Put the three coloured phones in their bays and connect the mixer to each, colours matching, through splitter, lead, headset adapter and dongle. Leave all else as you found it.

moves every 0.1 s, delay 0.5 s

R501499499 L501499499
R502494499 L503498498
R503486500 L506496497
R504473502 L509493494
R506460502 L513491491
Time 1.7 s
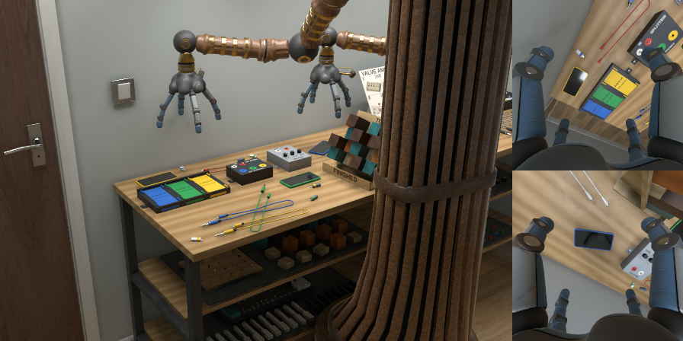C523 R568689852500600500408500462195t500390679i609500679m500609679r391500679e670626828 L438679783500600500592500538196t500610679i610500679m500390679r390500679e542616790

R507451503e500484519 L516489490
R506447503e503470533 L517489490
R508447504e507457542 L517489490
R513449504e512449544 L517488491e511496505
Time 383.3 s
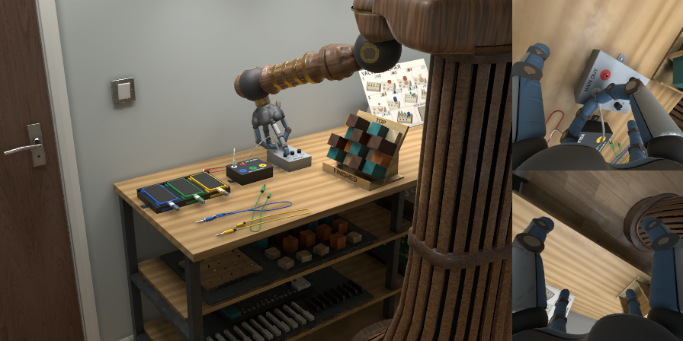C523 R722666810500600500407500462195t500390679i609500679m500609679r391500679e800605742 L520722822529595488592476532003t500510663i616500677m501488663r385500677e499631729

L501504499499500502500
hold
hold
hold
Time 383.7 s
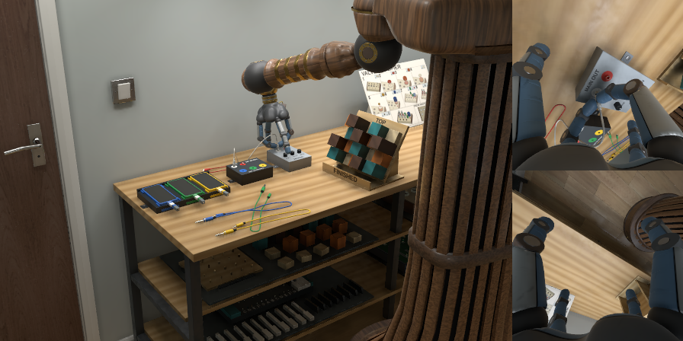C523 R721666810500600500407500462195t500390679i609500679m500609679r391500679e800605742 L520722823515597479594493533003t500510663i616500677m500487663r385500677e503628736

hold
hold
hold
L500502498
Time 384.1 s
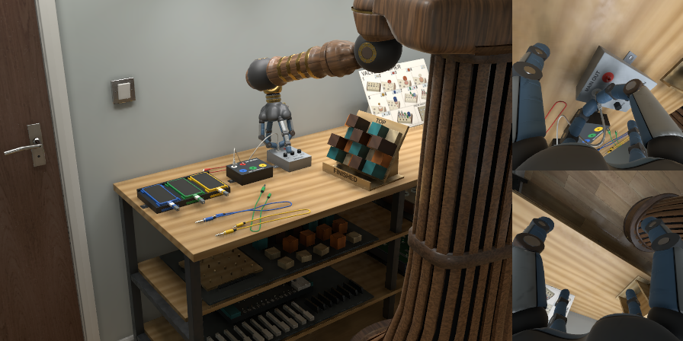C523 R721666810500600500407500462195t500390679i609500679m500609679r391500679e800605742 L520722823509597476594499533003t500510663i616500677m500487663r385500677e505627739

L500500498
L500498498e501496503
L500497498501500499500
L500497498505500496500
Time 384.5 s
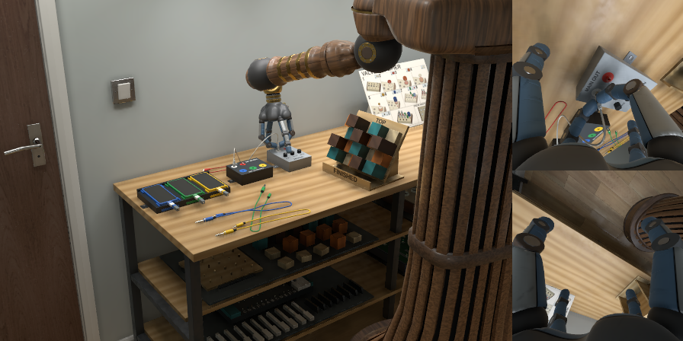C523 R721666810500600500407500462195t500390679i609500679m500609679r391500679e800605742 L520722823509597476594499533003t500510663i616500677m500487663r385500677e505627739

L499498498509499491500t500485487m499520484
L498499497511499489500t500487489i499500501m499517487
L498500497511499489500t500486488m499519485
L498500498511498489500t500485486m499521483
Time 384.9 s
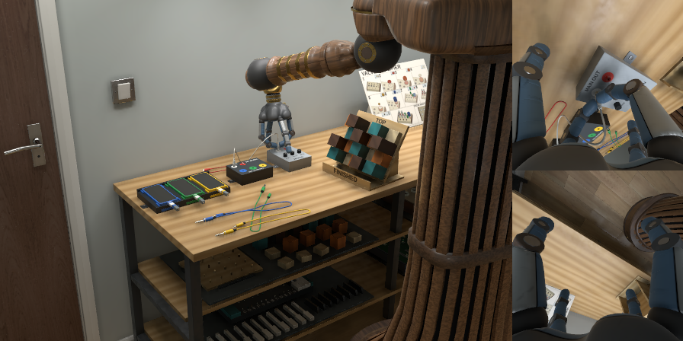C523 R721666811500600500407500462195t500390679i609500679m500609679r391500679e800605742 L520722823509597476594499533003t500510663i616500677m500488663r385500677e505626739

L499500498510498489500t500484486m500522482
L499500498507499493500t500486487m502520484
Lt500487488m502518486
Lt500490492i498500500m503513491r502500500
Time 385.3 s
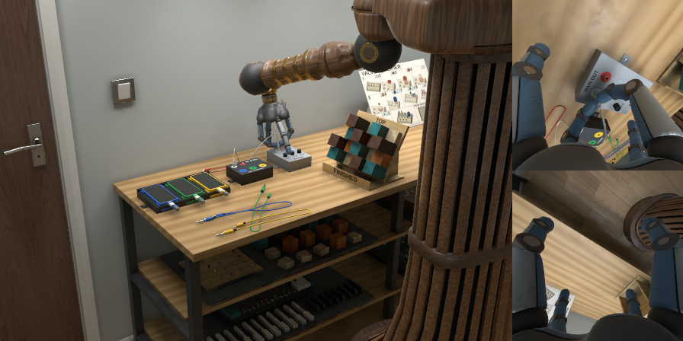C523 R721666810500600500407500462195t500390679i609500679m500609679r391500679e800605742 L521721823520597487593486533003t500510663i616500677m500488663r385500677e499629730

Lt500492493i499500500m503510493r501500500
L500499499
Li502500499r499500500
hold
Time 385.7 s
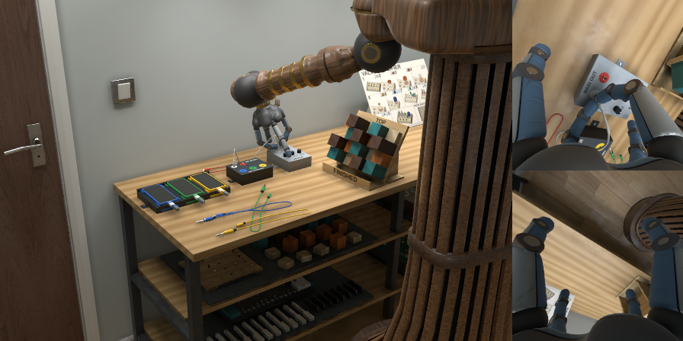C523 R721666810500600500407500462195t500390679i609500679m500609679r391500679e800605742 L521721823533594501589468531003t500510663i615500678m498488663r385500677e494635720

hold
hold
hold
hold
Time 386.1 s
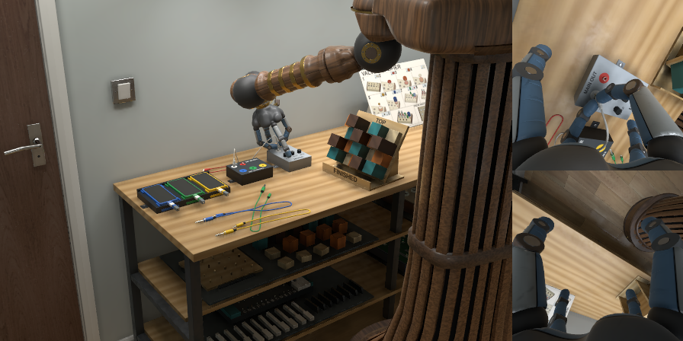C523 R721666811500600500407500462195t500390679i609500679m500609679r391500679e800605742 L521721823533594501589468531003t500510663i613500678m499488663r386500678e494636719

L500500498496501502500
L500500497494502504500
L501500498496501503500t500491492m502512492r499500499
L500501498t500492493m502510493e502495509
